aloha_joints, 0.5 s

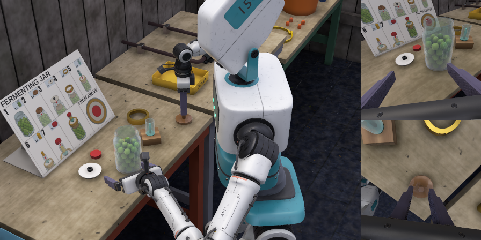R joints 106 112 -116 135 78 -86 24, 235 -431 860, 0 0 -100, 0 -100 0, 37. L joints 37 45 -64 121 44 -31 9, 444 -18 888, 43 -78 -46, -87 -49 0, 128. Torso joints 354. Base. Camera 277 1399 2129, -1 -81 -59, -100 3 -1
[0.638, 0.792, -1.123, 2.109, 0.763, -0.550, 0.162, 1.00, 1.844, 1.962, -2.023, 2.351, 1.357, -1.507, 0.418, 0.29, 0.354, 0.000, 0.000, 0.000]

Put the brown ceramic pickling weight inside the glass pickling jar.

[0.568, 0.574, -1.109, 2.115, 0.531, -0.720, 0.275, 1.00, 1.814, 1.949, -2.102, 2.330, 1.289, -1.411, 0.425, 0.29, 0.353, 0.000, 0.000, 0.000]
